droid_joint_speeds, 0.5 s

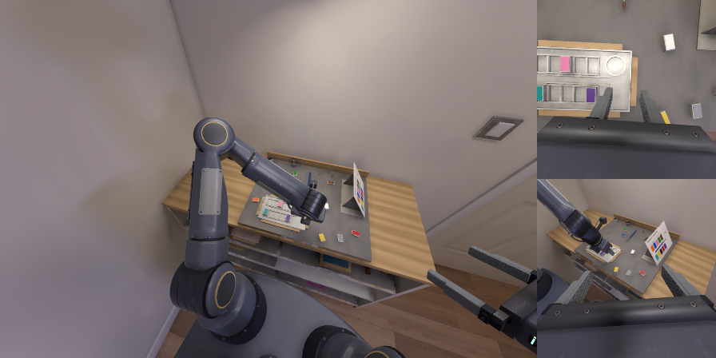R joints 16 -31 -18 126 36 69 84, 291 -251 347, 59 64 -50, 73 -68 0, 110. L joints 10 51 49 119 88 -64 102, 433 54 81, 38 4 -92, 10 -99 0, 43. Torso joints 503. Base. Camera 42 33 714, 60 28 -75, 43 -90 0

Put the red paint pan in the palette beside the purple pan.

[0.00, 0.00, -0.01, 0.01, 0.00, -0.01, -0.01, 0.00, -0.51, 0.38, -0.04, -0.51, -0.01, -0.17, -0.04, 0.61, 0.003, 0.000, 0.000, 0.000]
